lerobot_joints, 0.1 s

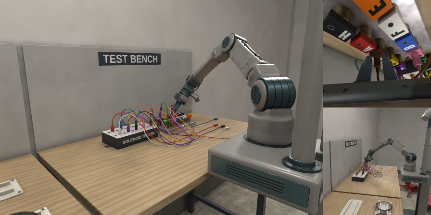R joints 42 56 25 77 19 46 -96, 685 -182 84, 33 45 -83, -82 58 -1, 20. Torso joints 559. Base. Camera -201 786 377, 70 -69 -20, -70 -71 -1
{"j1.pos": 41.8, "j2.pos": 55.9, "j3.pos": 24.9, "j4.pos": 76.9, "j5.pos": 18.7, "j6.pos": 46.1, "j7.pos": -95.7, "grip.pos": 18, "t1.pos": 558.9, "forward.pos": 0.0, "left.pos": 0.0, "turn_left.pos": 0.0}

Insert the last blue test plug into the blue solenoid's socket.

{"j1.pos": 42.2, "j2.pos": 55.3, "j3.pos": 25.0, "j4.pos": 77.1, "j5.pos": 18.7, "j6.pos": 46.6, "j7.pos": -95.7, "grip.pos": 23, "t1.pos": 559.1, "forward.pos": 0.0, "left.pos": 0.0, "turn_left.pos": 0.0}
